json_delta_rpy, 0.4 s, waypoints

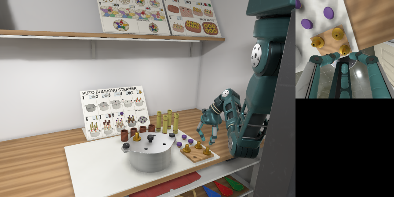R 468 -1 99, -1 0 -100, -44 -90 0, 30, tips 0 -24 152, 20 11 152, -20 12 152. Base. Camera -419 351 573, 96 -4 -28, -4 -100 2

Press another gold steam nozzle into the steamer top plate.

{"arm": {"position": {"x": -0.2, "y": 0.0, "z": -15.6}, "grip": 0.21, "thumb": {"thumb_x": 0.0, "thumb_y": 0.3, "thumb_z": 0.0}, "index": {"index_x": -0.4, "index_y": 0.0, "index_z": -0.2}, "middle": {"middle_x": 0.4, "middle_y": -0.1, "middle_z": 0.0}}}
